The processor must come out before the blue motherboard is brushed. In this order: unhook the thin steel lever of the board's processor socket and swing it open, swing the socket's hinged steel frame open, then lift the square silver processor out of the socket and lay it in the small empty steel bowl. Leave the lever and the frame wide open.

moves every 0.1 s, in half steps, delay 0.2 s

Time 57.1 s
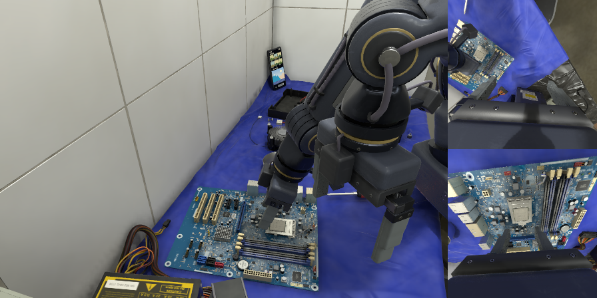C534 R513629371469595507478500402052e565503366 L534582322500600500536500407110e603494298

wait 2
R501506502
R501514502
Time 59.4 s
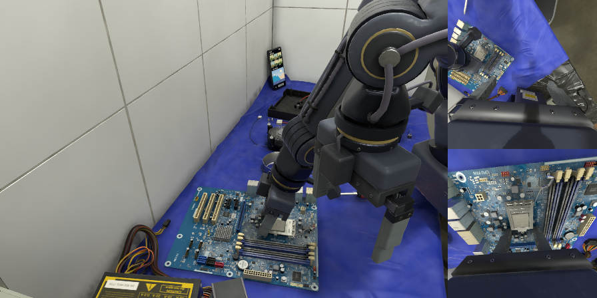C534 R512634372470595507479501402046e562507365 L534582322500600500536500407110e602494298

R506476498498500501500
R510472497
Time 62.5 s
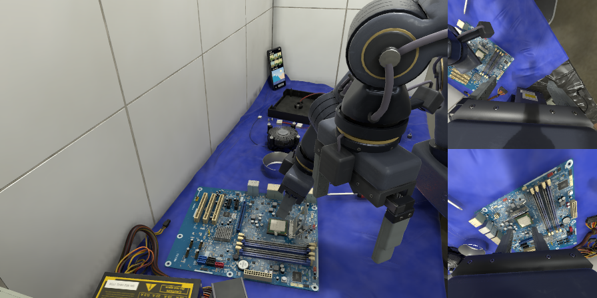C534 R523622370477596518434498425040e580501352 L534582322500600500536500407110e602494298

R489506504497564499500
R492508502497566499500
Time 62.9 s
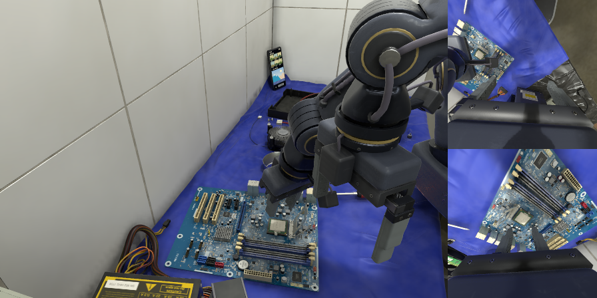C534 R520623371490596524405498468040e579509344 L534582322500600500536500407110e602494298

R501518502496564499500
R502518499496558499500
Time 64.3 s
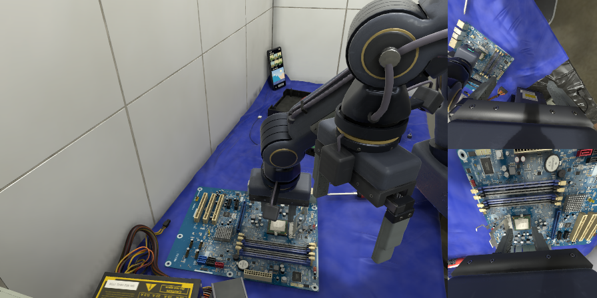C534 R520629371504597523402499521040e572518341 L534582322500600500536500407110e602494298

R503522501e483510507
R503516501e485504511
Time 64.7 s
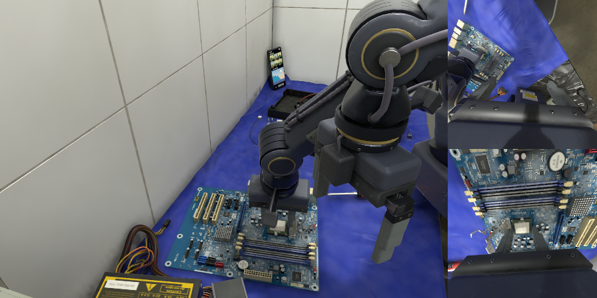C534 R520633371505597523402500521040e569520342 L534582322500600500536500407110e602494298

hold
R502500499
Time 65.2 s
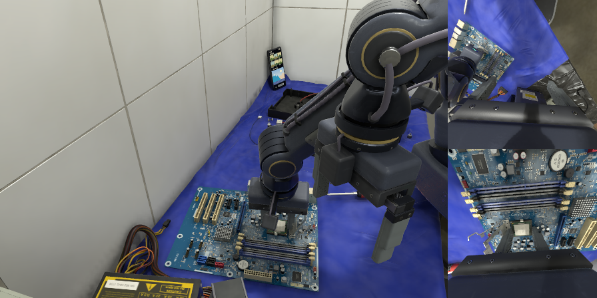C534 R520634371505597523402500521040e568520343 L534582322500600500536500407110e602494298

R502500499500500500500
hold
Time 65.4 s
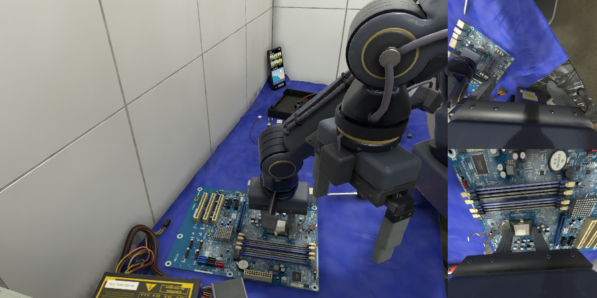C534 R520634371505597523402500522040e568520343 L534582322500600500536500407110e602494298

hold
hold
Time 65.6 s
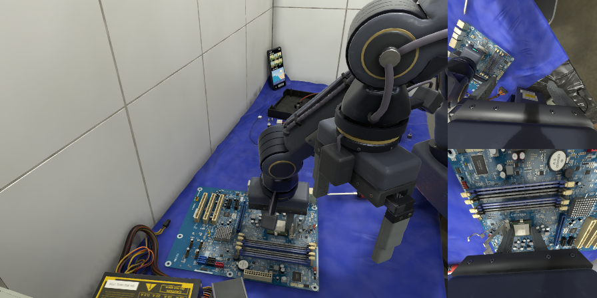C534 R520634371505597524402500521031e568520343 L534582322500600500536500407110e602494298

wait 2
R503494501
R503488501
R501478504
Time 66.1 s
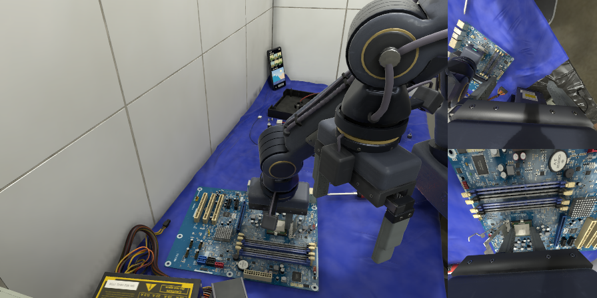C534 R520634371505597523402500521031e568520343 L534582322500600500536500407110e602494298

R502468508
R505454522
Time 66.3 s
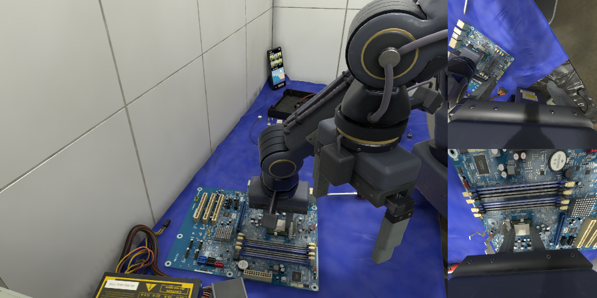C534 R520633371505597523402500521031e569519343 L534582322500600500536500407110e602494298

R507446542
R510450562
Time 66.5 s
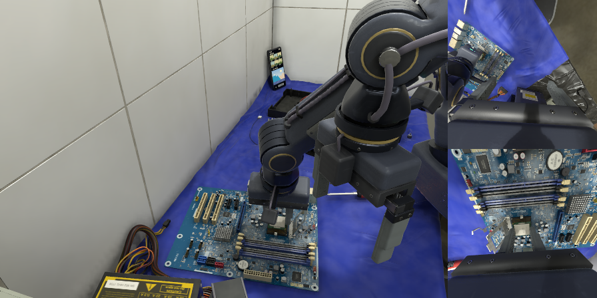C534 R520629372505597523402500521031e570515345 L534582322500600500536500407110e602494298

R514456582
R516466594
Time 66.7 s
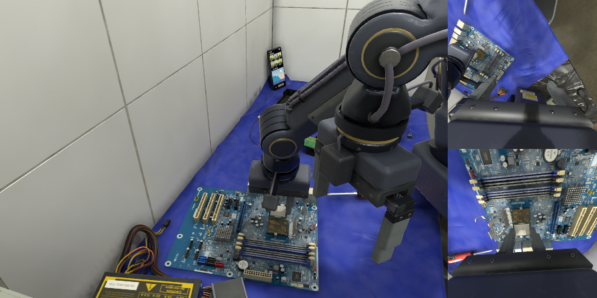C534 R521624377505597523402500521031e571511348 L534582322500600500536500407110e602494298

R517474598
R517484599
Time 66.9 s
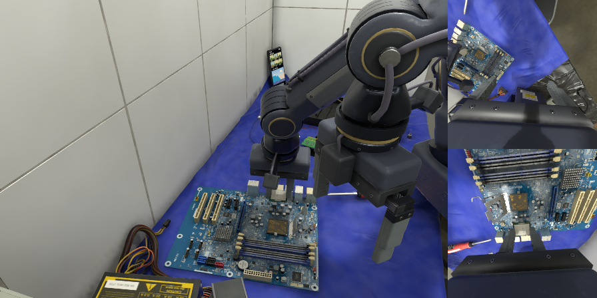C534 R522619388505597523402500521031e571507354 L534582322500600500536500407110e602494298

R516492600
R514500596
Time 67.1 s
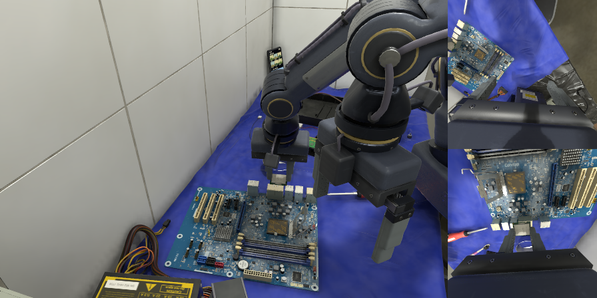C534 R523617396505597523402500521031e569504360 L534582322500600500536500407110e602494298

R516508596
R515514577
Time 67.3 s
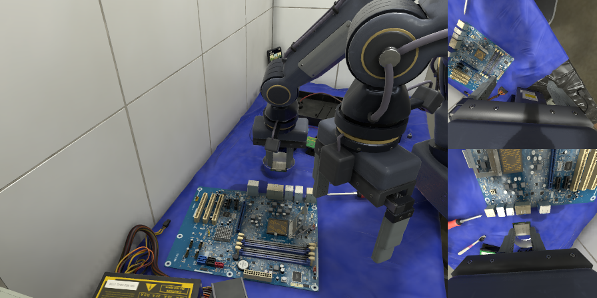C534 R525617409506597523402501521031e566502366 L534582322500600500536500407110e602494298

R511520553
R505518530
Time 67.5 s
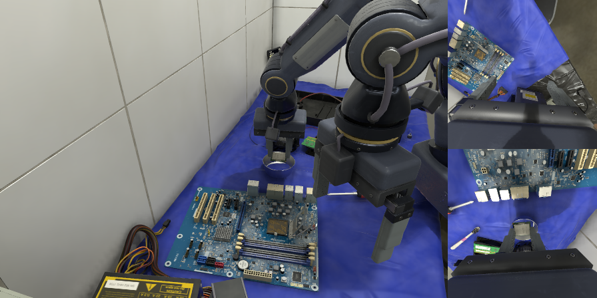C534 R526618416506597523402501522031e563502372 L534582322500600500536500407110e602494298

R504512511
hold
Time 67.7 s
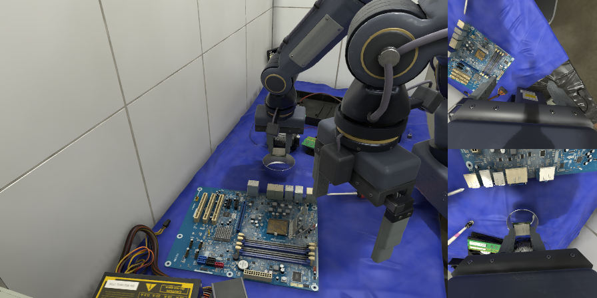C534 R527621422506597523402501521031e560503375 L534582322500600500536500407110e602494298

hold
hold
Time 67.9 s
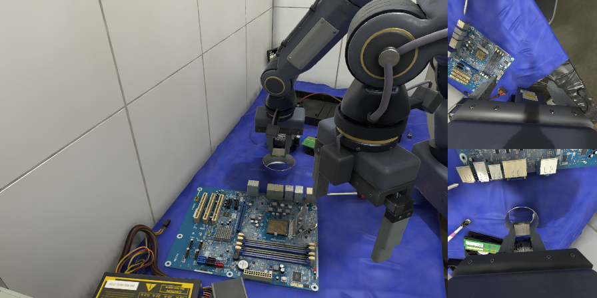C534 R527622422506597523402501521031e560504375 L534582322500600500536500407110e602494298

hold
hold
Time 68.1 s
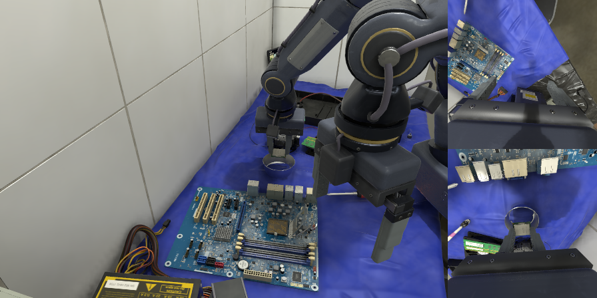C534 R527622422506597523402500521031e560504375 L534582322500600500536500407110e602494298

R501510497
R501524497
R502532499
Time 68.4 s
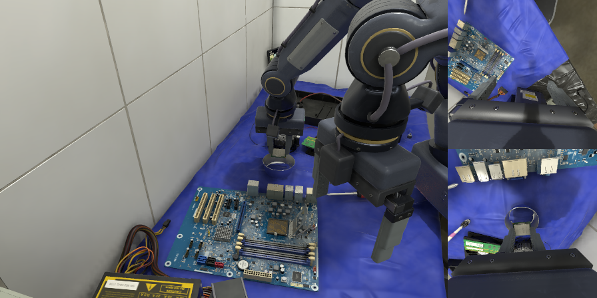C534 R527623422506597523402500521031e559504375 L534582322500600500536500407110e602494298

R502534499501500502500
R502534499
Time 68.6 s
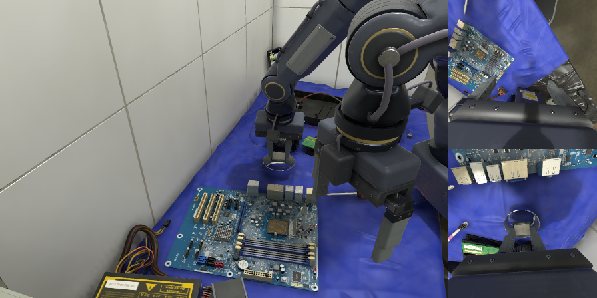C534 R527627422506597523402501521031e557507375 L534582322500600500536500407110e602494298

R504534499
R502526499
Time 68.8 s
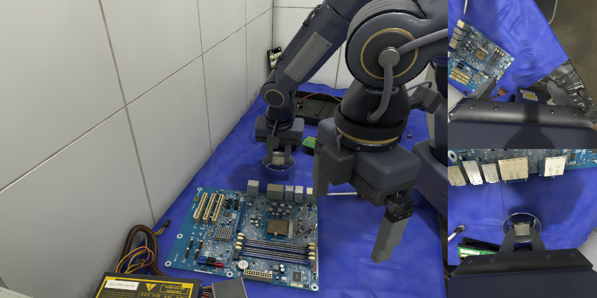C534 R527631422505597523402500521031e555509375 L534582322500600500536500407110e602494298

R501518497
R502510499
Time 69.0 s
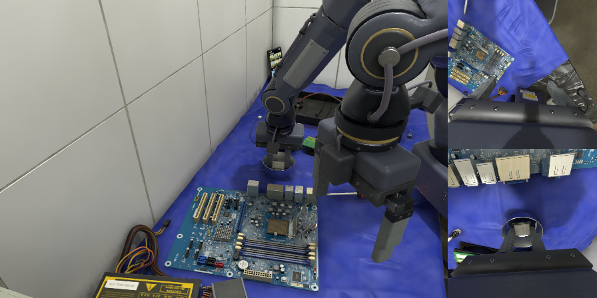C534 R527633422505597523402500521031e553511376 L534582322500600500536500407110e602494298

hold
R502500499
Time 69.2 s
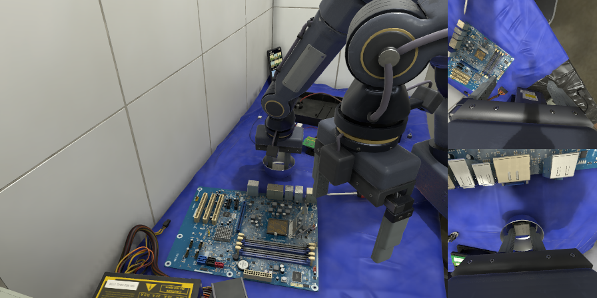C534 R527635422505597523402500521031e552512376 L534582322500600500536500407110e602494298

hold
hold
R502498499500500500515
R502498499500500500505
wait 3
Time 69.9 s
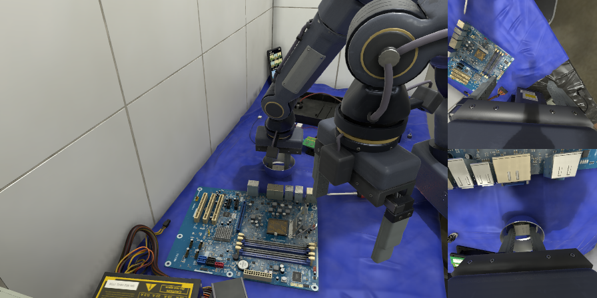C534 R527635422505597523402500521031e552512376 L534582322500600500536500407110e602494298

hold
hold
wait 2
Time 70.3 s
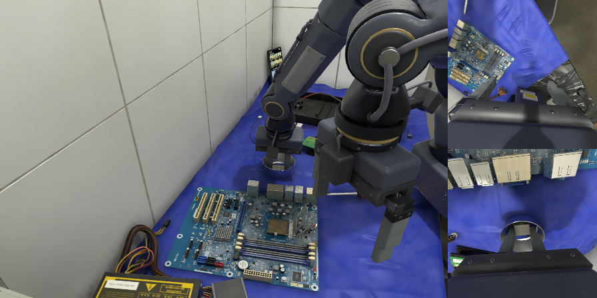C534 R527635422505597523402500521036e552512376 L534582322500600500536500407110e602494298

hold
R502494499
R502486499
R502470499
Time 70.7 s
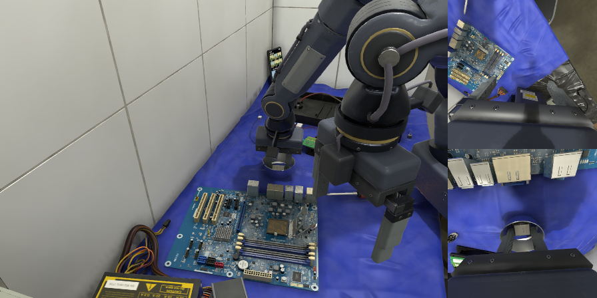C534 R527635422505597523402500521036e552512376 L534582322500600500536500407110e602494298

R502452499
R501434497
